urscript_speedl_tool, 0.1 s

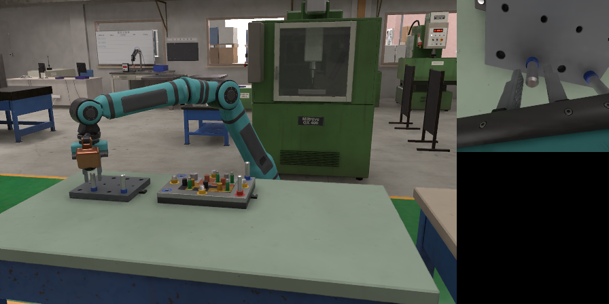R -459 410 1239, 0 100 0, 96 0 27, 31. Camera 1331, 0 26 97, 100 1 0

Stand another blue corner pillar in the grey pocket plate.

speedl(in_tool([0.000, 0.000, 0.000, 0.00, 0.00, 0.00]), a=5)
rq_move(225)
